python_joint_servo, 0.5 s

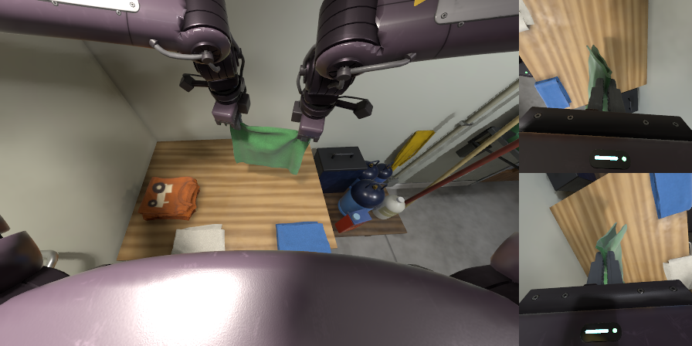R joints 136 30 -119 117 -71 17 97, 466 -125 883, 26 -6 -96, -94 23 -26, 5. L joints 132 22 -120 105 -62 20 68, 512 63 882, 25 -6 -97, 94 -23 26, 6. Torso joints 939. Base. Head 0 58. Camera 126 0 1235, 53 0 -85, 0 -100 0
right.servo_j([2.372, 0.525, -2.073, 2.050, -1.237, 0.304, 1.685])
right.gripper.move(0.005)
left.servo_j([2.308, 0.391, -2.090, 1.839, -1.078, 0.349, 1.190])
left.gripper.move(0.006)
torso.move(0.939)
base.move(0.000, 0.000, 0.000)
head.move(0.000, 1.012)

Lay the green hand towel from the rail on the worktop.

right.servo_j([2.240, 0.460, -2.155, 1.918, -1.184, 0.192, 1.753])
right.gripper.move(0.000)
left.servo_j([2.155, 0.274, -2.179, 1.587, -0.947, 0.327, 0.966])
left.gripper.move(0.007)
